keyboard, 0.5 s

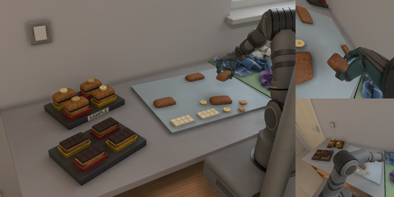R 340 595 1214, 0 100 0, -71 0 70, 40, tips 13 14 104, 18 66 105, 4 66 105. Base. Camera 693, 0 51 86, 100 -1 0

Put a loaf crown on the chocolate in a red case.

> a102 s67 x16 thumb 1 1 0 index -1 -1 1 middle 0 -2 0
